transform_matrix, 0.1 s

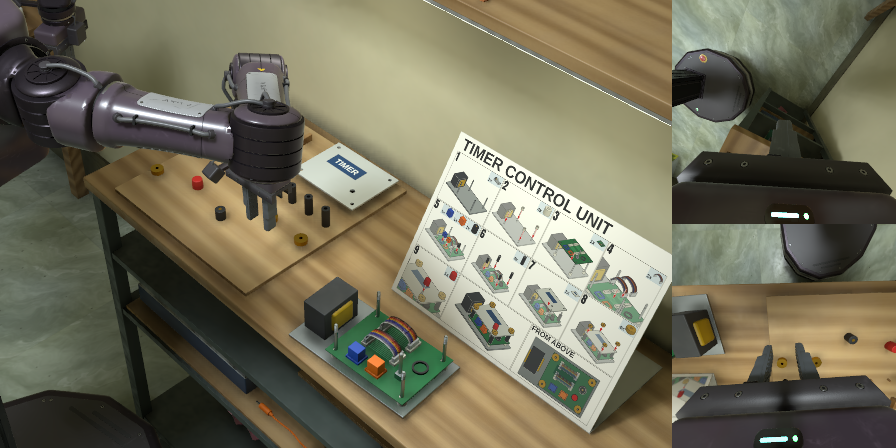R 367 -315 117, 0 0 -100, 10 99 0, 32. L 454 251 137, 0 -1 -100, 96 29 0, 0. Base. Camera -636 -1239 1307, 59 45 -66, 61 -80 0
right matrix: -0.995 0.104 0.003 0.367 0.104 0.995 -0.004 -0.315 -0.003 -0.003 -1.000 0.117; gripper: 0.032
left matrix: -0.288 0.958 -0.002 0.454 0.958 0.288 -0.005 0.251 -0.004 -0.003 -1.000 0.137; gripper: 0.000
base: 0.000 0.000 0.000

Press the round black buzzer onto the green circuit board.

right matrix: -0.994 0.105 0.004 0.382 0.105 0.994 0.001 -0.266 -0.004 0.001 -1.000 0.116
left matrix: -0.288 0.958 -0.002 0.454 0.958 0.288 -0.006 0.251 -0.005 -0.003 -1.000 0.137
